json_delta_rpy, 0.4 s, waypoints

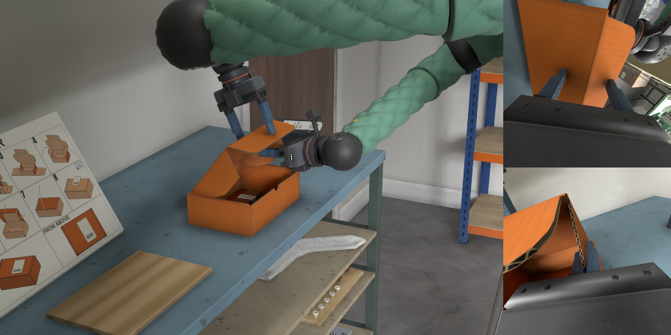R 771 107 112, 97 17 -17, 16 -99 -6, 2. L 726 189 188, -37 -9 -92, -90 -21 38, 75. Base. Camera -385 1430 724, 63 -69 -35, -75 -67 -2

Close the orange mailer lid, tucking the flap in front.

{"right": {"position": {"x": 0.9, "y": -1.4, "z": -0.4}, "rotation": {"roll": -0.3, "pitch": 0.7, "yaw": 0.1}, "grip": 0.18}, "left": {"position": {"x": 0.0, "y": -0.6, "z": -0.5}, "rotation": {"roll": -0.1, "pitch": 0.1, "yaw": 0.1}}}
